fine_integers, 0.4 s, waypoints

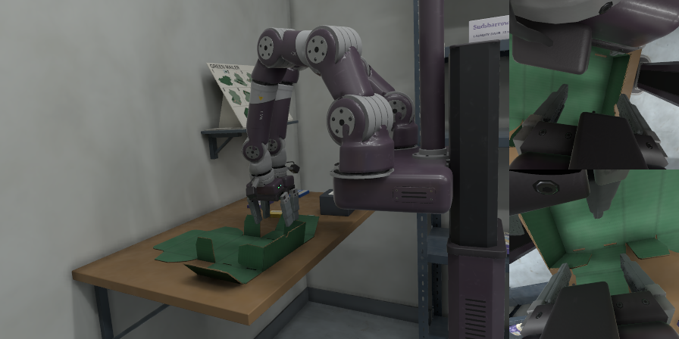R 389 -95 84, -3 0 -100, 99 -11 -3, 94. L 367 2 99, -5 -24 -97, -99 10 3, 94. Base. Camera -152 1031 433, 48 -87 -16, -88 -47 -8
38910,-9540,8416,-23273,-20802,301,9354,36718,167,9895,19687,-21711,2172,9351,0,0,0

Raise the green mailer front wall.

38964,-9566,8026,-23368,-20865,169,9400,32381,685,3892,19578,-21467,1586,4581,-10,-10,-5
